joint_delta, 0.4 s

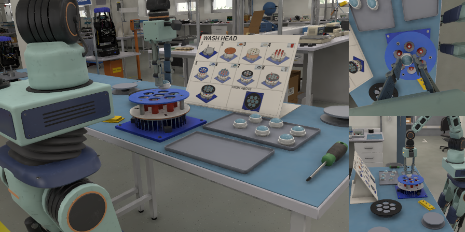R joints -38 20 -34 125 17 39 73, 409 52 163, 1 0 -100, -99 -16 0, 37. Torso joints 439. Base. Camera -334 -738 371, 67 68 -30, 70 -71 -6

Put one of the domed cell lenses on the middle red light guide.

R492508517521515475498492
